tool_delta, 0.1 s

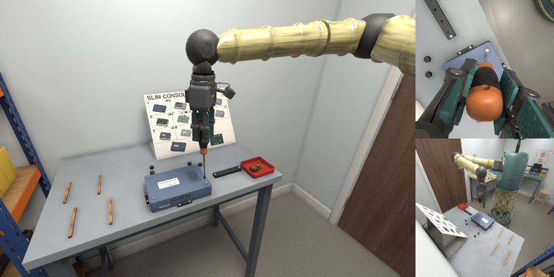R -11 241 523, 0 100 2, -33 1 -95, 30. Base. Camera 472, 0 44 90, 100 -1 0

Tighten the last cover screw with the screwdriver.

R500500500500500500492 B500500500
